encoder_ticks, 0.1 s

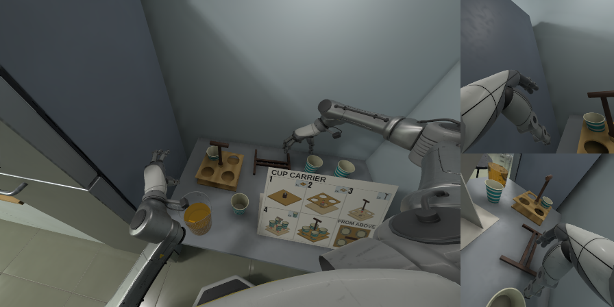R joints 36 71 -49 77 114 -59 -63, 578 -508 132, -10 -1 -99, 48 88 -6, 99, tips 9 -7 134, 26 108 136, 7 109 136, -11 43 71. L joints 2 17 -43 118 -47 -49 80, 558 64 252, 67 -32 -67, -74 -20 -65, 99, tips 9 7 134, 26 -108 135, 7 -109 135, -11 -44 71. Torso joints 872. Base. Head -17 49. Camera 129 -26 768, 63 -19 -75, -29 -96 0
2452,2859,1495,2923,3345,1379,1326,99,9,-7,134,26,108,136,7,109,136,-11,43,71,2073,2243,1556,3393,1513,1496,2959,99,9,7,134,26,-108,135,7,-109,135,-11,-44,71,872,0,0,2048,1853,2602

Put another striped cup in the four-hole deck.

2431,2870,1522,2855,3380,1301,1227,99,9,-7,134,26,108,135,7,109,136,-11,44,71,2073,2243,1556,3393,1512,1496,2959,99,9,7,134,26,-108,135,6,-110,135,-11,-44,71,872,0,0,2048,1853,2602
